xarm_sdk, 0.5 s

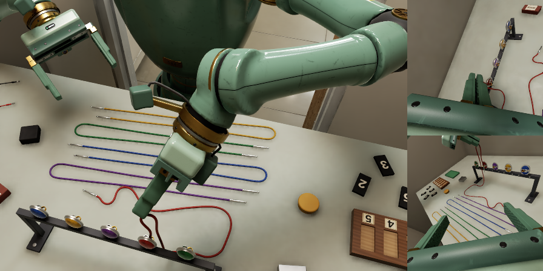R 463 -26 190, 41 80 -45, 85 -51 -13, 110. L 671 223 232, 65 -34 -68, -76 -24 -60, 3. Camera 843 385 699, -54 -23 -81, -39 92 0
right.set_servo_cartesian([462.6, -25.9, 190.3, -164.0, -62.4, 45.2])
right.set_gripper_position(850)
left.set_servo_cartesian([671.2, 223.2, 232.4, -138.5, -24.4, -92.6])
left.set_gripper_position(22)

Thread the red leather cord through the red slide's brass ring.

right.set_servo_cartesian([462.5, -25.8, 190.4, -164.1, -62.4, 45.2])
left.set_servo_cartesian([663.2, 217.0, 195.3, -138.5, -24.4, -92.6])
left.set_gripper_position(29)
